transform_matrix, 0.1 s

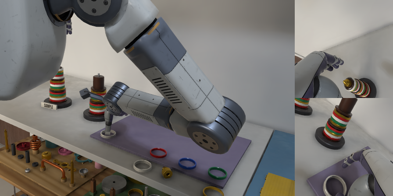R 453 -141 44, 19 19 -96, 97 8 21, 79, tips 16 16 108, 21 89 125, 4 131 118, -15 128 112, -33 114 96. L 640 109 338, 0 0 -100, -100 0 0, 96, tips 15 12 123, 21 -106 124, 4 -106 125, -13 -107 122, -28 -104 102. Base. Camera -427 -375 468, 94 11 -32, 14 -99 7
right matrix: -0.117 0.974 0.193 0.453 0.978 0.079 0.193 -0.141 0.173 0.212 -0.962 0.044; gripper: 0.079; thumb: 0.016 0.016 0.108; index: 0.021 0.089 0.125; middle: 0.004 0.131 0.118; ring: -0.015 0.128 0.112; little: -0.033 0.114 0.096
left matrix: 0.001 -1.000 0.000 0.640 -1.000 -0.001 -0.001 0.109 0.001 0.000 -1.000 0.338; gripper: 0.096; thumb: 0.015 0.012 0.123; index: 0.021 -0.106 0.124; middle: 0.004 -0.106 0.125; ring: -0.013 -0.107 0.122; little: -0.028 -0.104 0.102
base: 0.000 0.000 0.000

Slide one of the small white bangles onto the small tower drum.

right matrix: -0.119 0.975 0.189 0.451 0.978 0.081 0.194 -0.142 0.174 0.208 -0.963 0.043; index: 0.021 0.089 0.126; middle: 0.004 0.131 0.119; little: -0.034 0.115 0.094
left matrix: 0.001 -1.000 -0.001 0.640 -1.000 -0.001 0.000 0.109 0.000 0.001 -1.000 0.338
